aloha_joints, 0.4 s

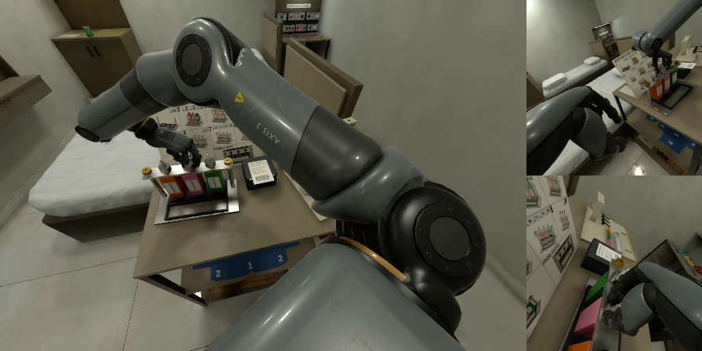R joints 116 18 -128 60 139 -100 171, 601 -114 164, 1 -1 -100, -65 -76 1, 19, tips 19 29 123, 25 60 123, 6 70 125, -14 43 56. L joints 62 75 -33 69 121 -86 -28, 619 355 303, -16 -30 -94, -68 72 -11, 12, tips 17 -26 124, 25 -67 125, 6 -44 75, -13 -40 66. Torso joints 612. Base. Head -38 48. Camera 116 -52 565, 53 -41 -75, -62 -79 0
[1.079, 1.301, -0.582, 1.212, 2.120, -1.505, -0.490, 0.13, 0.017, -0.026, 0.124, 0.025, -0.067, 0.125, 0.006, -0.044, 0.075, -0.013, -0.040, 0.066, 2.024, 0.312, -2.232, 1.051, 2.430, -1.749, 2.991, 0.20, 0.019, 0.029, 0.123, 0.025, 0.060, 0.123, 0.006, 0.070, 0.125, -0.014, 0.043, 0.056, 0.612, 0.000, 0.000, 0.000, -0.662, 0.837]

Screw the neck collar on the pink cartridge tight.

[1.076, 1.305, -0.579, 1.214, 2.124, -1.505, -0.492, 0.13, 0.017, -0.026, 0.124, 0.026, -0.066, 0.125, 0.006, -0.043, 0.075, -0.013, -0.040, 0.066, 2.033, 0.313, -2.227, 1.071, 2.444, -1.744, 3.003, 0.25, 0.019, 0.026, 0.122, 0.025, 0.063, 0.123, 0.006, 0.073, 0.125, -0.013, 0.043, 0.056, 0.612, 0.000, 0.000, 0.001, -0.662, 0.837]
